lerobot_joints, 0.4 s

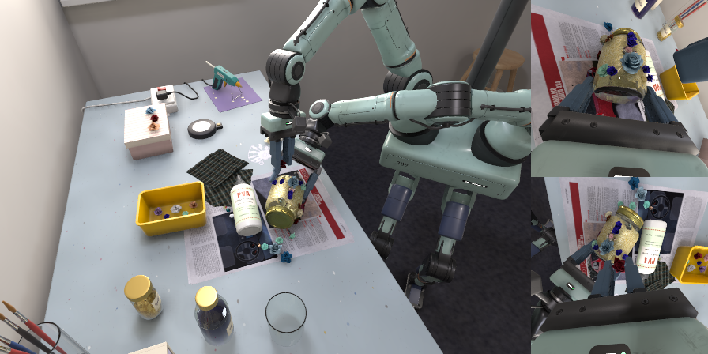R joints 36 5 18 95 -11 54 104, 349 -379 149, 21 5 -98, 83 -54 15, 23. L joints -52 80 29 62 67 -76 140, 333 -365 49, 84 -7 -54, 21 -87 45, 87. Torso joints 209. Camera 890 -106 679, -62 -37 -69, -47 88 -5
{"right_j1.pos": 35.8, "right_j2.pos": 4.6, "right_j3.pos": 17.6, "right_j4.pos": 95.0, "right_j5.pos": -11.3, "right_j6.pos": 54.0, "right_j7.pos": 104.0, "right_grip.pos": 25, "left_j1.pos": -51.7, "left_j2.pos": 80.2, "left_j3.pos": 29.0, "left_j4.pos": 61.8, "left_j5.pos": 66.7, "left_j6.pos": -76.0, "left_j7.pos": 140.2, "left_grip.pos": 93, "t1.pos": 209.2}

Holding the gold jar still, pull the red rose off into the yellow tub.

{"right_j1.pos": 35.5, "right_j2.pos": 13.0, "right_j3.pos": 15.3, "right_j4.pos": 80.1, "right_j5.pos": -16.7, "right_j6.pos": 52.9, "right_j7.pos": 102.8, "right_grip.pos": 21, "left_j1.pos": -51.7, "left_j2.pos": 80.3, "left_j3.pos": 28.9, "left_j4.pos": 61.8, "left_j5.pos": 66.7, "left_j6.pos": -76.0, "left_j7.pos": 140.2, "left_grip.pos": 82, "t1.pos": 209.2}
